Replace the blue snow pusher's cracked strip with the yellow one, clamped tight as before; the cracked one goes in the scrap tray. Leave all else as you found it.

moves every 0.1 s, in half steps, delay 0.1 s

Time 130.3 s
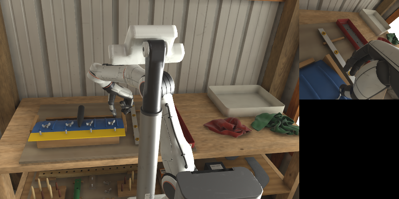C528 R469681558498600500585502552036t521537677i534595678m509595678r486557594l470555584e507596456

R554506539501538498500
R554514539501534498500
R554528539501530498500
R553556535501528498500
R546572529501526496500
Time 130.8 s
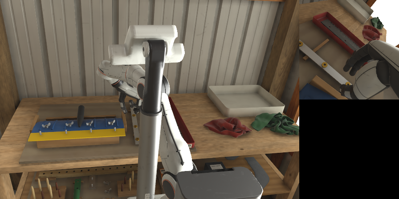C528 R482686569499600501597501525037t521537677i534595678m509595678r486557594l470555584e505602466

R528550518
R511516505501504498500
hold
hold
R498524506501504496500
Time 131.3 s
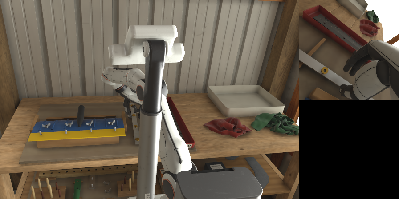C528 R487695572500600500599499516037t521537677i534595678m509595678r486557594l470555585e504608473

R496548514502510494500
R497550510
R501534502501502498500
R501516496
hold
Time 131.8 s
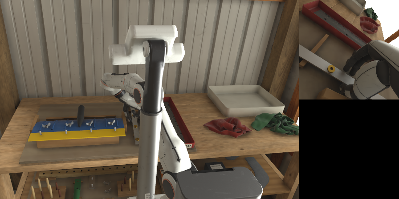C528 R487705574503600501599497511034t521540676i534595678m509595678r486557594l470555585e501614478

Rt500502500i500498500m500498500
Rt500504500i500496500m500496500
Rt500504500i500496500m500495500
Rt500504500i500496500m500495500
Rt500499500i500496500m500495500
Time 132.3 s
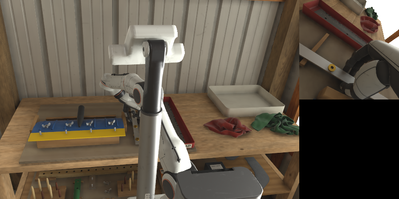C528 R486705574503600501599497511026t522543677i534591678m509591678r486557594l470555585e501614478

Rt499500500i499500500m500499500
Rt500509498i499497499m500497498r500501498l500500499
Rt501518495i499494498m500493497r500500496l501500496
R503500497t502524493i499490497m500490496r500500496
R503494497i499490497r500500496l501501496
R503484497t502522493i498489497m499489496r500500496l501501496
